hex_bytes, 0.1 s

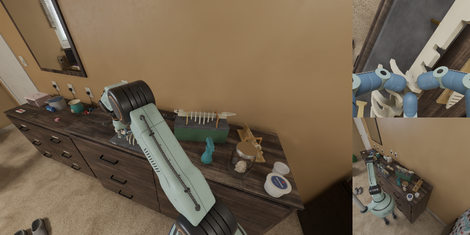R -304 566 613, 10 97 21, 33 -23 91, 17, tips 0 -15 131, 15 8 132, -15 7 132. Base. Head -64 36. Camera 1580, 0 59 81, 100 0 0

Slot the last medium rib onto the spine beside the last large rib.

800800800800800800DC3800800800800800800800800800800800800800800
